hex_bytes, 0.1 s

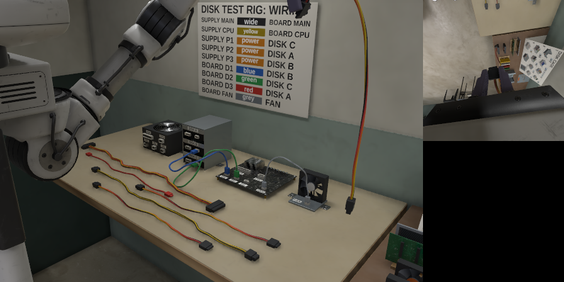R 146 2 677, 25 95 -18, 59 0 80, 24. Base. Camera 549, 0 34 94, 100 0 0

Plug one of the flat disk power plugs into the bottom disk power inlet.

800800800800800800FF1800800800
